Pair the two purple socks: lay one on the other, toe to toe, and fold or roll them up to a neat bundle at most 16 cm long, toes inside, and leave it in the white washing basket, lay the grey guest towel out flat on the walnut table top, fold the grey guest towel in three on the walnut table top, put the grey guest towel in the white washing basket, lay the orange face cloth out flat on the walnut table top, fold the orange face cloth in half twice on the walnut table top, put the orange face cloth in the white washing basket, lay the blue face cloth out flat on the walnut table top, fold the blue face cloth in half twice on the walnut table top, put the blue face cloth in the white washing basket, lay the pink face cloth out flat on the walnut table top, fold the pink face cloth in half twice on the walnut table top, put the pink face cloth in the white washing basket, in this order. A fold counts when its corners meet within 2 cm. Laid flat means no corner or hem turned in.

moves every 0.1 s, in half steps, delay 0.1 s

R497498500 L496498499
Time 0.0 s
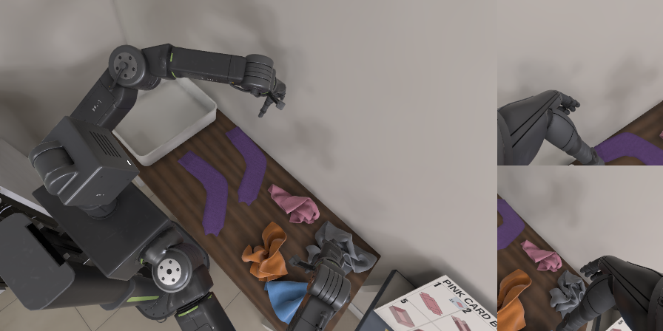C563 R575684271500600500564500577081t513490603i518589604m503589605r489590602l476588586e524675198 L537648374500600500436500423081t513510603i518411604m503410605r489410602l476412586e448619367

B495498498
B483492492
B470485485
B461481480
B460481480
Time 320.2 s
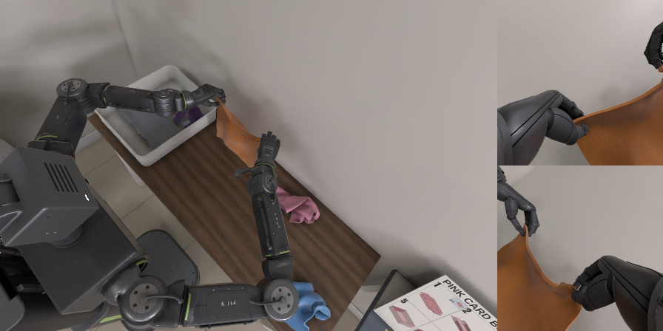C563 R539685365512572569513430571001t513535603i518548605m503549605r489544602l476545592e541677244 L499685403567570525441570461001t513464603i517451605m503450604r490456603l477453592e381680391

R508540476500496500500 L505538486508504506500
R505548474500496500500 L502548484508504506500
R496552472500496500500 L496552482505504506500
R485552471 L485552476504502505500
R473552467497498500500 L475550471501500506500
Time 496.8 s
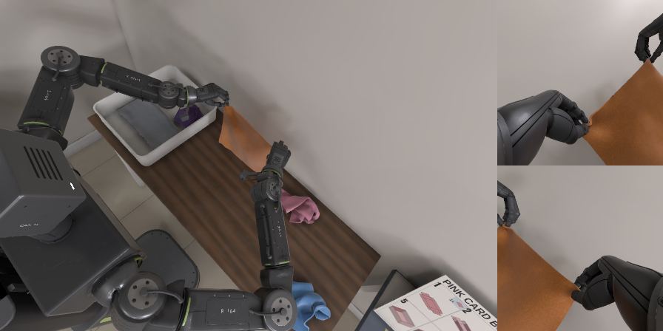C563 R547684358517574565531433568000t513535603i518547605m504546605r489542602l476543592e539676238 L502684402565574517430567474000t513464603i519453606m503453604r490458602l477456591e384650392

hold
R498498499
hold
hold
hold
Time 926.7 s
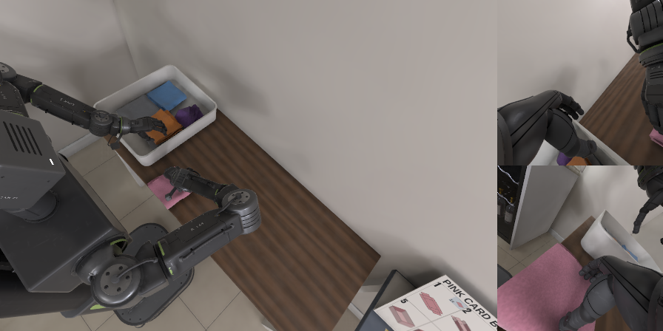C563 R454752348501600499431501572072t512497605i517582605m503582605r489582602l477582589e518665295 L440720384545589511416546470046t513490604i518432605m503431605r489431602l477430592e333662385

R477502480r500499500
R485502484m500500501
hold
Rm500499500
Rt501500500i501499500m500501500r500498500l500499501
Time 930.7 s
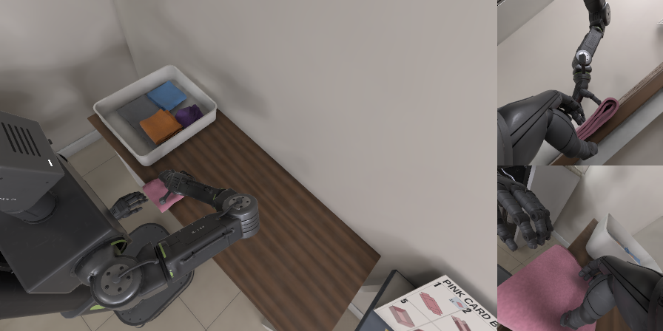C563 R451752345501600499431501572066t512501605i517579605m503580605r490574602l477575592e518667293 L428754324566554553458584466051t513492604i518429605m503429605r489428602l477426592e338717338

L500500497
hold
hold
L504500501
Rt500499500i501499500r500501500l500501499 L511500506e497500490
Rt500497500i501501500m500501500r500506500l500505498 L519500514e496500485
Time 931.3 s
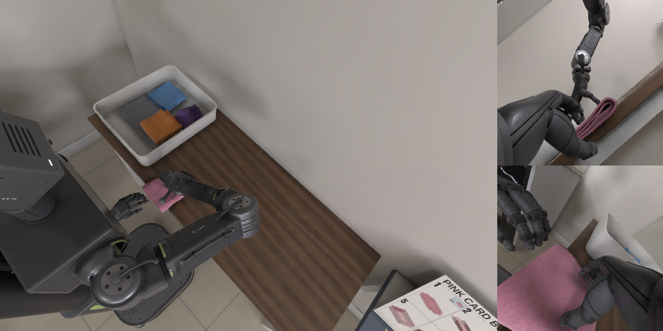C563 R451752345501600499431501572066t512501605i517579605m503580605r490574602l477575592e518667293 L429755325565554553458584466051t513492604i518429605m503429605r489428602l477426592e338717337

R500500497t500496500i500502500r500508500l500506498 L526500519i500501500e494500481
R500496497t500495500i500503500m500502500r500507500 L529500525e499502482
R501494498t501496500i500503500m500502500l499505498 L529500525t500499500i499500500r500501500l500502500e500504480
R501494498t501497500i501504500m500502500r500502500 L528500523i500501500m500501500l500500499e503504482
R500492500t501497500m500502501l500502499 L527500521i499500500m500501500r500502500l500502500e505506486
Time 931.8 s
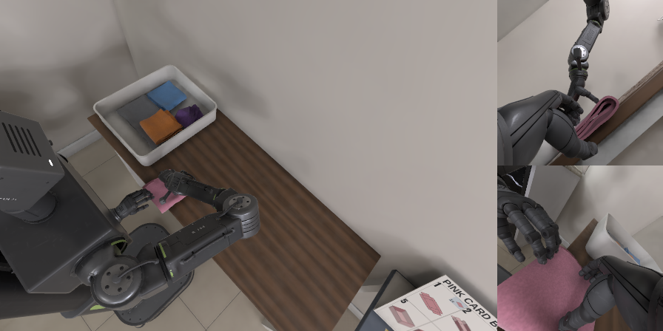C563 R451751345501600499431502572073t513496605i517582605m503582605r490582602l477582589e519667293 L435755330565554553458584466051t513492604i518429605m503429605r489429602l477427592e338717333

R500490500r500501500 L522500517t500495500i500503500m500502500
R500488500t500499500m500501500 L518500513t500498500i500502500m500502500r500502500l500502500
R501488498t500504501i500499501m500499500r500496500l500497501 L511500508t500497500
R501486498t500510502i500495501m500497500 L508498506t500492499i500504499m500503499r500503500l500503500
R507484498502502501500t500516502i499492501m500496500l500498501 Lt500499500i500501500m500501500l500502500
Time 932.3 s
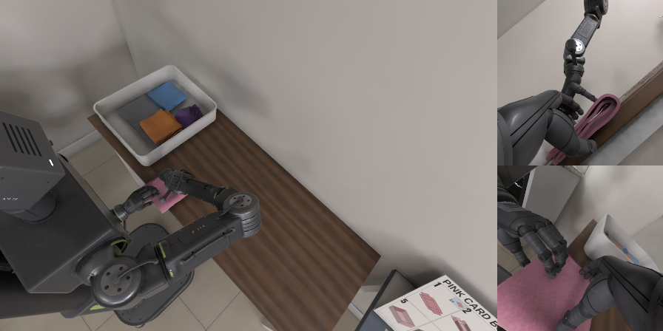C563 R451749345501600499431502572072t513498606i518582606m503582606r490580602l477578590e519664293 L439755333565554553458584466042t513487604i517432605m503432605r489432602l477430592e339718333

R512482497502504501500t500514501i499493501 Lt500495500i500504500m500502500r500506500l500506500
R519480494502508501500t499492498i500504499m500502500r500505500l499505498 Lt500500501i500502500r500502500l500502500
R525478494502510501500l500505498 Lt500498500i500501500m500501500r500504500l500504500
R533474493503514502500l500504498 Lt500493499i500504500m500503500r500504500l500504500
R536472492503516502500t500495499i500502499m500502499 L500498500t500495500i500505500m500505500r500505500l500505500
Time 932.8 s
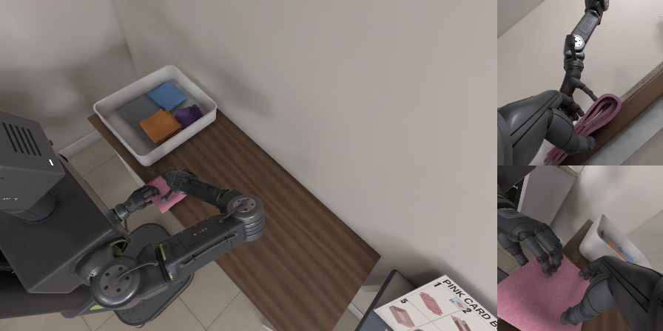C563 R456744345500600500435500576073t512497605i518582606m503582606r490584602l477583589e522662288 L439755334565554553458584466035t513482604i517436605m503434605r489438602l477436592e339718333

R540472490503516502500 Lm500505500r500504500l500504500
R543472490503518502500i500501500m500501500 Lt500497500i500505500m500505500r500505500l500505500
R546474489503518502500 Li500504500m500505500
R547474488503520502500 Lt500496500i500505500m500505500r500505500l500505500
R551474486503520502500 Lt500496500i500505500m500505500
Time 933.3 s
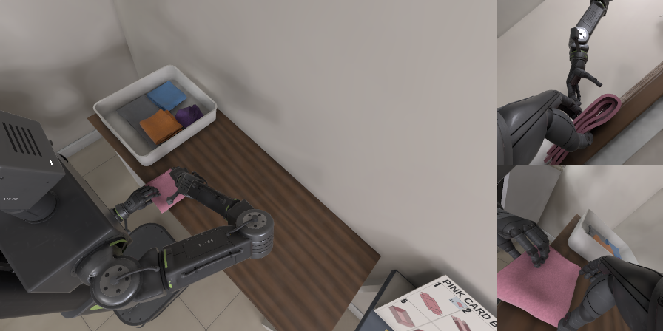C563 R466738343498600503446496584076t512495605i518584605m503584605r490584602l477582589e528661277 L439755334565554553458584466021t513477604i517443605m503443605r489445602l477443592e339718333

R558474483503524502500r500501500 Li500505500m500505500r500505500l500505500
R567476481502526501500i500501500 Lt500496500i500505500m500505500r500504500l500504500
R572476477502528501500t500499500e516484429 Lt500496500i500506500m500505500r500506500l500505500
R577476475503530500500l500502499e514482425 Lt500495500i500506500m500506500
R578476474503530500500 Lt500494499i500508499m500506499r500506499l500505500
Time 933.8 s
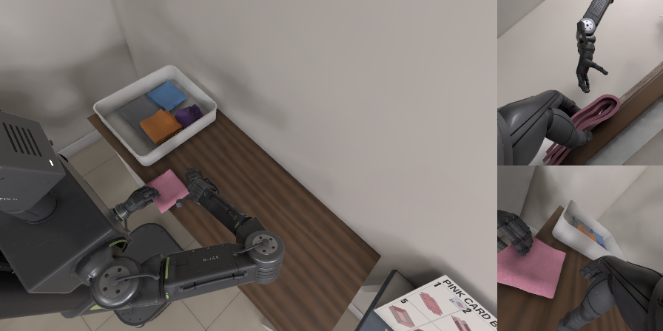C563 R479733339498600505462494592078t512494604i518585605m503584605r490585602l477582589e532658262 L440755334565554553458584466014t513474605i518448606m503448606r489450603l477450592e339718333

R575478474503530500500 Lt500493499i500509499m500507499r500507499l500505500
R569482475502528501500 Lt500497499m500508499r501507499l500505500
R561484479500524500500 L498500499i500504498r501507499l500505500
R553486480500522500500 Lt500494499i500506498m500504498r501508499l500505500
R545488484498518499500 Lt500487497i499509497m500504497
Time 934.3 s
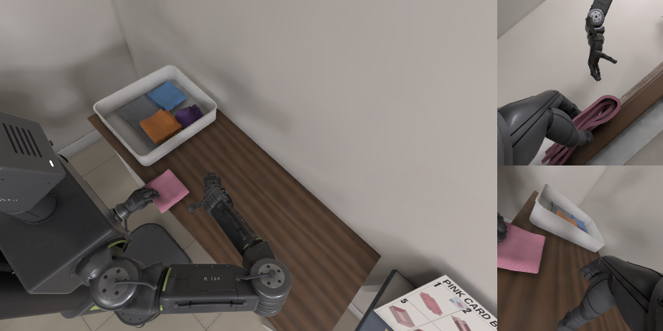C563 R496729334498600507484493598078t512494604i518585605m503584605r490585602l477584588e533656247 L440754334565554553458584466012t513476606i518451606m503452607r489455604l477458592e339718333

R536490485500516500500 Lt501481495i499512497m501506497r501505498
R527492488500512500500 Lt501479493i499514496m501507497r501506497
R519494492
R508496496500504497500 Lt502479493m500508496l500501500
Li498513495
